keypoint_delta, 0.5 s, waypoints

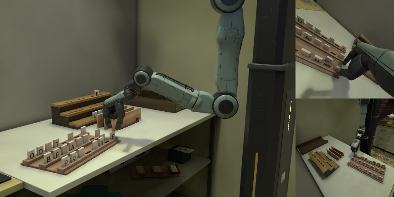R -141 399 1357, -4 100 3, -86 -5 51, 7, tips 19 38 148, 21 75 151, 8 52 90, -14 49 79. Base. Camera 477, 0 20 98, 100 -1 0

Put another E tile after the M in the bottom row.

R497525494492500502504500495t500505500i500492500m500500500r500500500 B500500500
